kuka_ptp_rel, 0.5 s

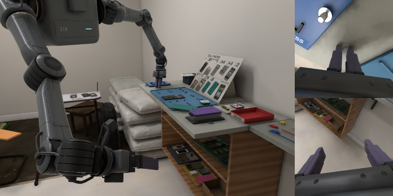R joints 46 3 77 27 -61 -96 84, 592 -241 59, 14 84 -52, 92 8 37, 94. L joints 50 94 -132 64 -12 40 -14, 40 744 15, -1 -21 -98, 100 -8 0, 15. Torso joints 541. Base. Camera 918 -653 412, -55 78 -28, 82 57 -3

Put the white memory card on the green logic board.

R: PTP_REL {A1 0.00, A2 -0.03, A3 -0.10, A4 -0.04, A5 0.13, A6 0.12, A7 -0.08}
L: PTP_REL {A1 -0.07, A2 2.27, A3 3.94, A4 1.41, A5 -5.32, A6 -0.46, A7 -3.86}
L: GRIP(13.5)
